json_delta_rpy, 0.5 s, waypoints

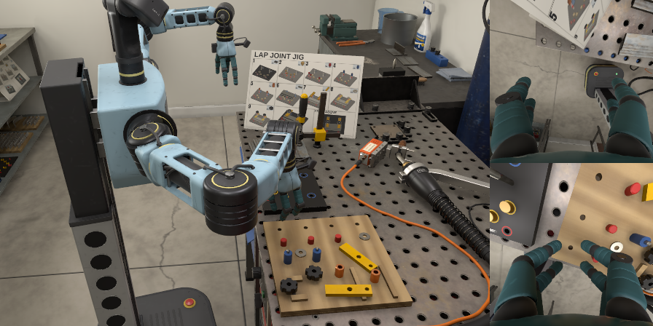R 378 -240 85, 7 2 -100, 18 -98 -1, 26, tips 19 -21 132, 19 21 131, -19 21 131, -19 -22 131. L 387 417 207, 0 0 -100, 0 -100 0, 112, tips 19 66 131, 19 -66 131, -19 -66 131, -19 66 131. Base. Camera 47 -1071 777, 22 82 -53, 96 -27 -1

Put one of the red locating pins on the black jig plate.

{"right": {"position": {"x": -4.0, "y": -52.9, "z": -9.0}, "rotation": {"roll": 0.0, "pitch": -1.3, "yaw": 9.3}, "grip": 0.24, "thumb": {"thumb_x": 0.0, "thumb_y": 0.5, "thumb_z": -0.8}, "index": {"index_x": 0.0, "index_y": 0.7, "index_z": 0.3}, "middle": {"middle_x": 0.0, "middle_y": 0.3, "middle_z": 0.1}, "ring": {"ring_x": 0.0, "ring_y": -0.3, "ring_z": 0.1}}, "left": {"position": {"x": 0.0, "y": 0.6, "z": -0.2}, "rotation": {"roll": 0.1, "pitch": 0.0, "yaw": 0.0}}, "base": {"forward": 0.0, "left": -0.1, "turn_left": 0.0}}
